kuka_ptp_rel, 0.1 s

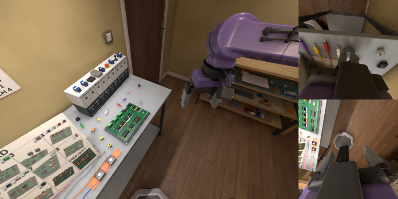R joints 163 44 45 117 -10 -104 83, 381 -186 1241, 0 0 -100, 0 -100 0, 94. L joints 148 63 -75 79 53 -57 43, 111 718 885, 14 -13 -98, 65 76 0, 14. Torso joints 829. Base. Camera 129 -3 1544, 68 -3 -74, -5 -100 0

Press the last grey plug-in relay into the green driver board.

L: PTP_REL {A1 0.27, A2 -0.71, A3 -0.54, A4 0.44, A5 0.28, A6 -0.49, A7 0.10}
L: GRIP(0.0)
